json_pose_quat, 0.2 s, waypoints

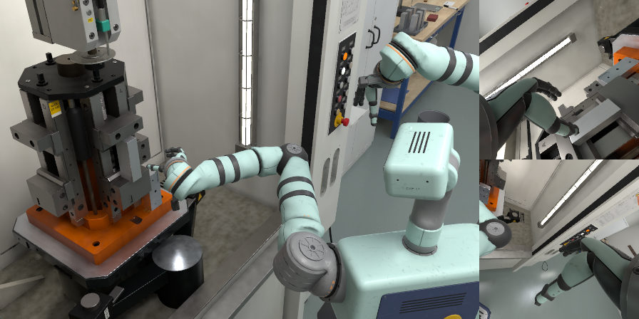R 280 26 476, 0 0 -100, 100 0 0, 81, tips 13 -10 103, 18 89 104, 3 90 105. L 444 516 284, 68 69 -25, -71 70 1, 62, tips 13 -2 105, 18 -76 105, 4 -77 105. Camera -648 480 1009, 82 -14 -56, -17 -99 0
{"right": {"position": [0.280, 0.026, 0.476], "rotation": [0.001, -0.707, -0.707, 0.001], "gripper": 0.081, "thumb": [0.013, -0.010, 0.103], "index": [0.018, 0.089, 0.104], "middle": [0.003, 0.090, 0.105]}, "left": {"position": [0.444, 0.516, 0.284], "rotation": [0.562, -0.304, 0.730, 0.240], "gripper": 0.062, "thumb": [0.013, -0.002, 0.105], "index": [0.018, -0.076, 0.105], "middle": [0.004, -0.077, 0.105]}}

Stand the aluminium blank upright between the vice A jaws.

{"right": {"rotation": [0.001, -0.707, -0.707, 0.000]}, "left": {"position": [0.442, 0.512, 0.285], "rotation": [0.561, -0.304, 0.732, 0.239], "gripper": 0.063, "thumb": [0.013, -0.001, 0.105], "index": [0.018, -0.077, 0.105]}}
